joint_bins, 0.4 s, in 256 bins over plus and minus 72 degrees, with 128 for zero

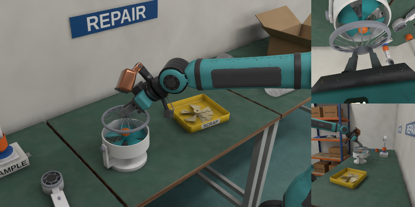R joints -37 -22 123 -1 31 1, 487 321 993, 59 44 -68, -60 80 0, 34. Camera -307 732 1559, 71 -47 -52, -56 -83 0

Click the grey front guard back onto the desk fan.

127 128 131 127 125 129 0
